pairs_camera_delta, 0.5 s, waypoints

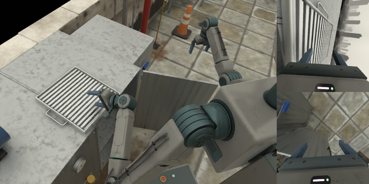R 401 -276 1391, -11 61 78, 95 -17 26, 110. L -226 33 1056, -85 -8 53, -31 -73 -61, 70. Camera 1961, 11 -61 -78

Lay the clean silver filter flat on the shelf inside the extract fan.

R: position x=+0 y=+0 z=+0 rotation rx=+0.0 ry=-0.1 rz=+0.0 | L: position x=+24 y=+16 z=+23 rotation rx=+0.1 ry=+1.1 rz=+1.0
